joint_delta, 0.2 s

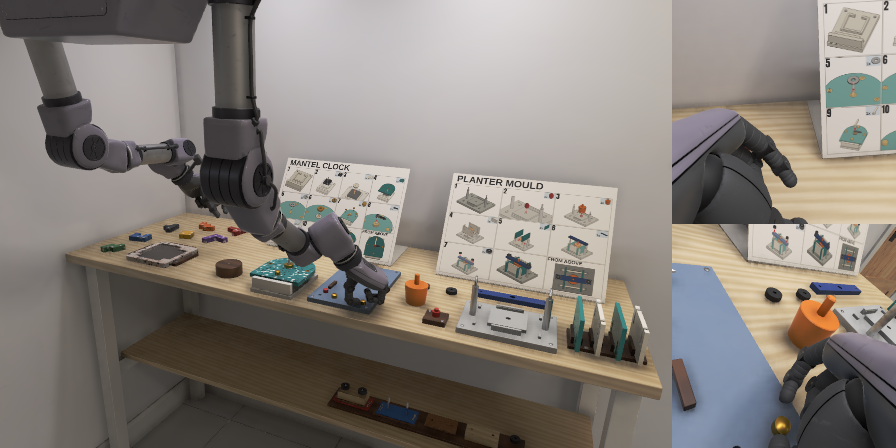R joints -7 -1 63 -43 -36 87, 385 -312 10, 9 12 -99, 59 -80 -4, 15, tips 16 26 108, 23 68 110, 5 44 74, -11 40 66, -27 37 59. L joints 7 2 80 23 -48 16, 531 207 135, 5 -51 -86, -97 -24 8, 15, tips 15 -25 125, 22 -67 125, 5 -43 74, -11 -40 66, -27 -37 59. Torso joints 790. Base. Camera -583 -650 511, 88 38 -28, 40 -92 2

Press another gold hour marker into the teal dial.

R501500497499502502496t500504499i500496498m500500499r500500499l500500500 L500500500500500500499t499499499i500500500m500500499r500500500l500500501 B500500500
